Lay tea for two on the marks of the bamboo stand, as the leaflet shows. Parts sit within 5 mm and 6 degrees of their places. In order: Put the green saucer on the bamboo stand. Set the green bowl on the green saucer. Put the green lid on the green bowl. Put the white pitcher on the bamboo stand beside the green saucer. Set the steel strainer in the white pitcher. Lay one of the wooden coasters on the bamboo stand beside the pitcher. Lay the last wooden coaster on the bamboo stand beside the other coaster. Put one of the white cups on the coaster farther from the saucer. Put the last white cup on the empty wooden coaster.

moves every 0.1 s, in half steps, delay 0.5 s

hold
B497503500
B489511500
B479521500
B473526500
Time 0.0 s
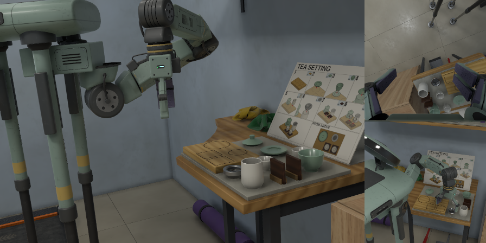C513 R487550500500600500500500600120e515510583

B474526500
B481520500
B491510500
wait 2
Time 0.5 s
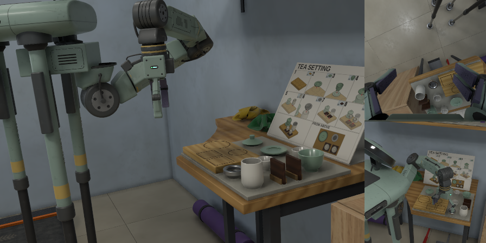C513 R479550507500600500500500600120e508510590

hold
hold
hold
hold
R511504505
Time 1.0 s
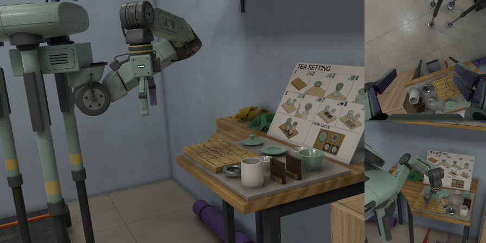C513 R474550512500600500500500600120e502510596

R523510512
R542518522
R559526530500500500497
R574532537
R583536542500498500495e488532558
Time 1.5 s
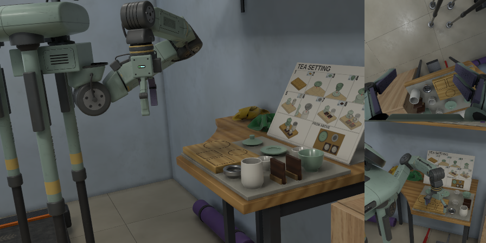C513 R474550512500600500500500600120e503510595

R587538543e480518558
R589538543500498498497e472500557
R589538543e475502547
R587536543500500498497
R587538543
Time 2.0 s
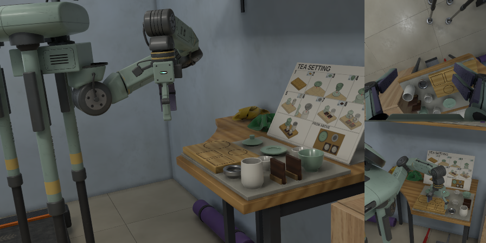C513 R489557520500600500500500600116e503519604

R587538543502498498497
R587536541e496522517
R587536541e497522512
R587538541500498498500e499526510
R587538543500498498496e501528508
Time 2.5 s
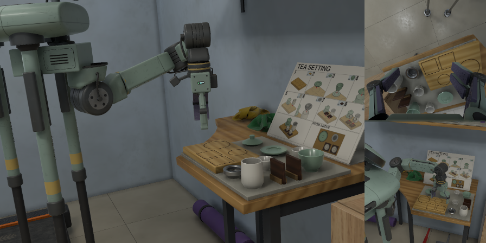C513 R516568533499600500499500600109e497525620

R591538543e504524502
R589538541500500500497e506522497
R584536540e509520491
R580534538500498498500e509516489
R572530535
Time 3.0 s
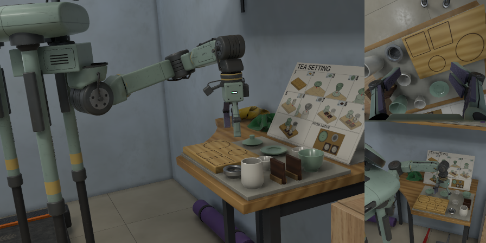C513 R537578543499600500497500600106e497531623

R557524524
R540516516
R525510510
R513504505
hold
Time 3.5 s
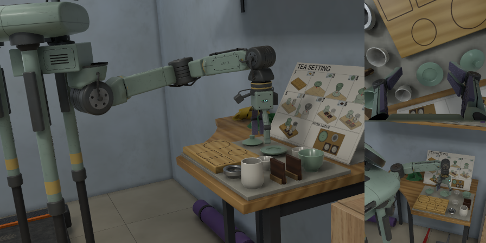C513 R561588556499600500497500600101e499538621

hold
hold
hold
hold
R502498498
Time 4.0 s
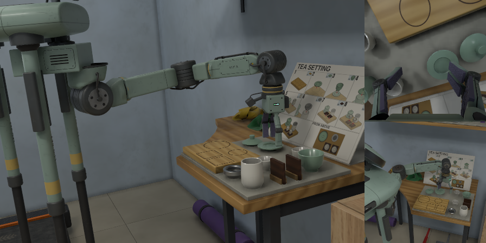C513 R567591559499600500497500600101e501540619

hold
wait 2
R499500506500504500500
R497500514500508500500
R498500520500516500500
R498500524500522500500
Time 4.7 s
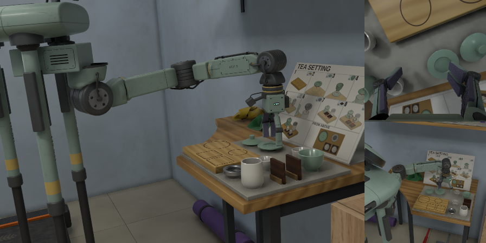C513 R567591558500600500497500600101e501540619

R499500528500526500500e486496520
R499500530500528500500
R499500528502528500500
R498500522500522500500
R498500516500514500500
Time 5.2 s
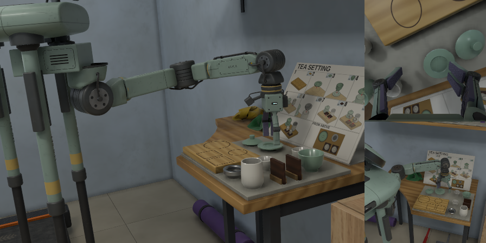C513 R567591562500600500505500600101e500540620

R497500514500510500500
hold
hold
hold
R500510502
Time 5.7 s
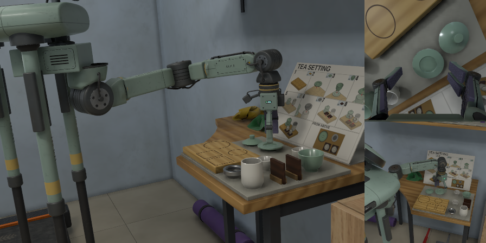C513 R567591569500600500529500596101e497540625

R500522502
R502530502
R502530500
R500524500
R500516500
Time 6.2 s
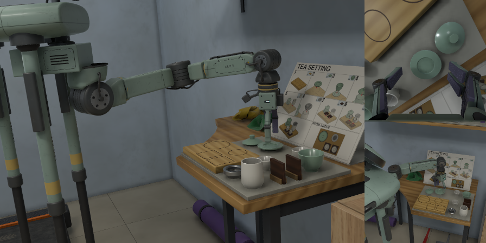C513 R566591570500600500531500595101e496541626

hold
hold
R500500498500500500477
Re498492502
hold
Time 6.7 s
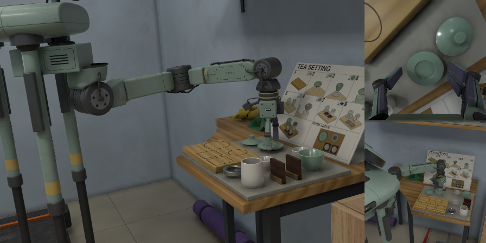C513 R567598570500600500531500595101e496544626

hold
R500502500
hold
hold
R500500500500500500493
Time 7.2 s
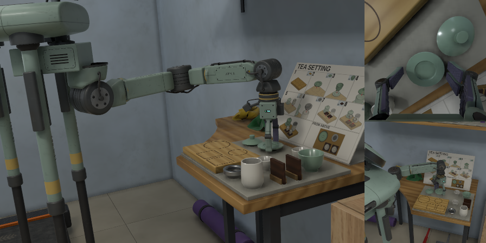C513 R567598570500600500531500595093e496544626

R500500500500500500504
hold
hold
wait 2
R500490500
R496476500
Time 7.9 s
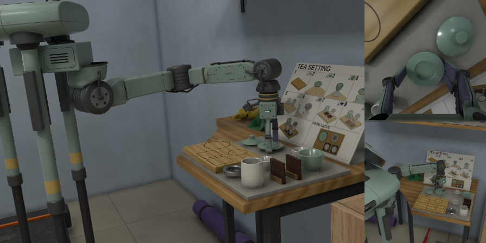C513 R567598570500600500531500595082e496544626

R480458504
R463446508
R437450512e464474540
R413464517e453482551
R401478518e445492556
R399490518e439496556
R401500518
R407506517
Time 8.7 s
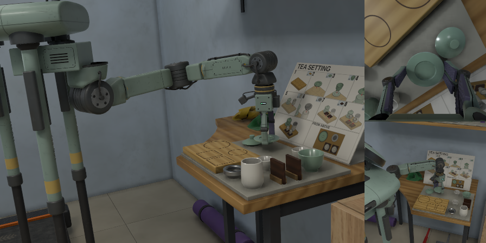C513 R562590571501600500531500595082e494540629

R421514514
R439520512
R465524508e476508517
R486522501
R496512500
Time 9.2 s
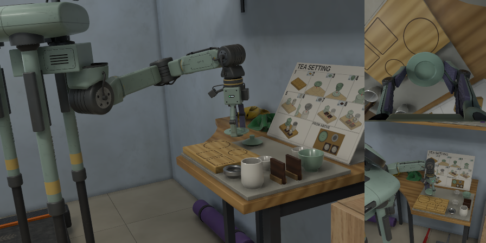C513 R535585576501600500531499595082e476539646

hold
R500500500
hold
hold
R498506498
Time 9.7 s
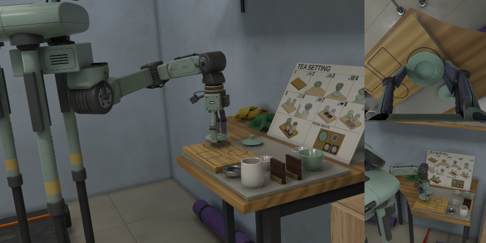C513 R524590578500600500531500595082e470541650

R498510498
R498512498
R500508500
R500504500
R500502500500500500511
hold
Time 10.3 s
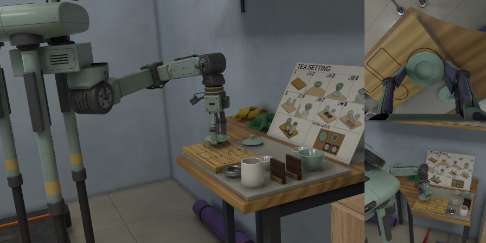C513 R523591578500600500531500595082e470542650

hold
hold
hold
hold
R500488500
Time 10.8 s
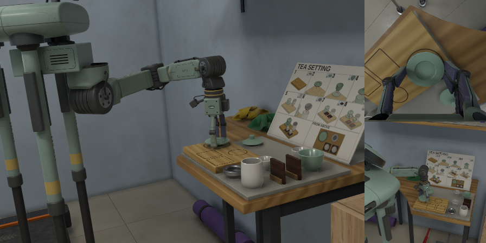C513 R523593578500600500531500595084e470543650

R504476498
R520470480500492498500
R540472458500484500500
R558476440500478500500
R568484433500472500500e572478438
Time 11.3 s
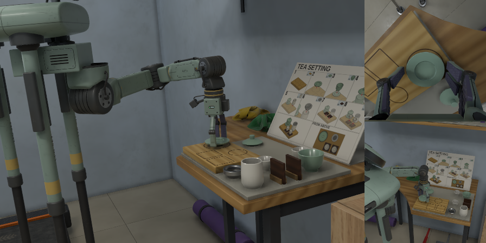C513 R523592578500600500531500595093e470542650

R569488431500466498500e568478435
R567490431500464498497e562482433
R564492435500464498500e555482432
R562492437500464498500
R560494440500464498500
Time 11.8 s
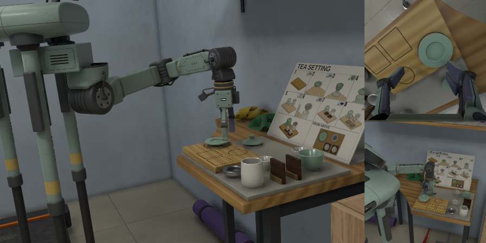C513 R535585566500600500515500599093e484537639

R558494440500464498500
R560492440500464498500
R560492440500466498500e535488424
R562494437500466498500
R566492435500466498497
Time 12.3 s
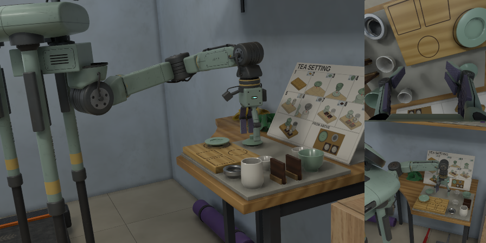C513 R552583549500600501482499598090e499533620

R570494433500466498500
R568496433500468498500
R558500440500474498500
R546504455500482496500
R531510471500490496500
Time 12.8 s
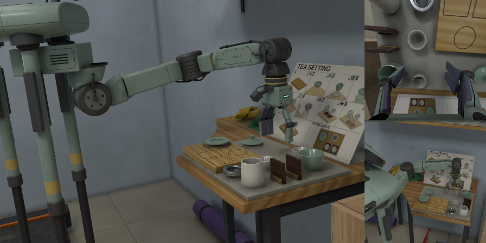C513 R569580531500600501451499587090e509531598

R520512484500494498500
hold
R504504500
hold
hold
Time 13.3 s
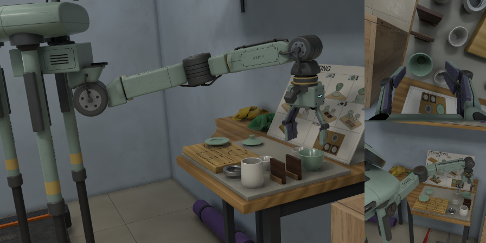C513 R582581517500600500434500575087e513532573

R500510500
R500522500e501504506
R500534500
R500534500
R500526500
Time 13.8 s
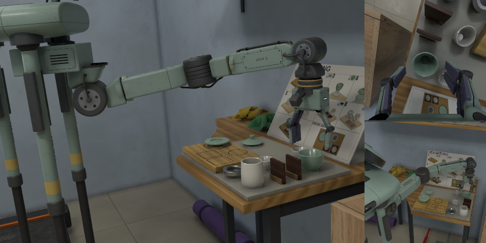C513 R584582516500600500433500574087e513533571

R500516502
hold
R500502500
R500500498498500500476
hold
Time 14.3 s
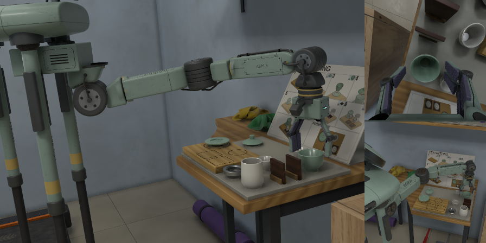C513 R584589516500600500433500574087e513535572

R500500500
hold
hold
hold
hold
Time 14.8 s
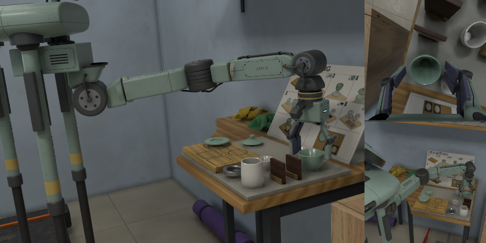C513 R584590516500600500433501574081e513537573

R500502500500500500493
R500502500500500500504
hold
hold
hold
hold
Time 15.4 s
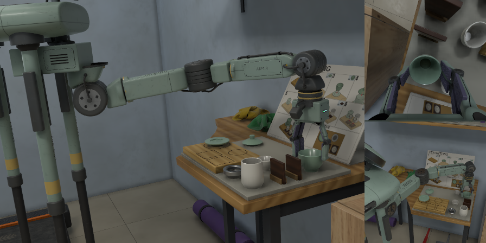C513 R584590516500600499433501574068e513537573

R498488502
R495474507
R478458522
R460454540e491472571
R442460560e486472598
R429470574500500502500e475478613
R424480580e467482614
R421486578
R420488580
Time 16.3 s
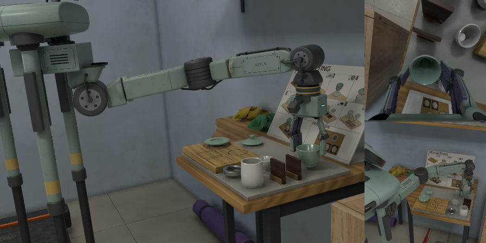C513 R581585518501600500433501574068e513535577

R420488580
R422490580
R424490580e440492584
R423490578
R422488580
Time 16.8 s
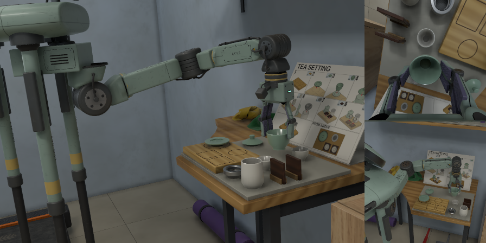C513 R563578537501600500433501574068e505529606

R421492578
R425498576e424502566
R438508563
R451514549
R471520529
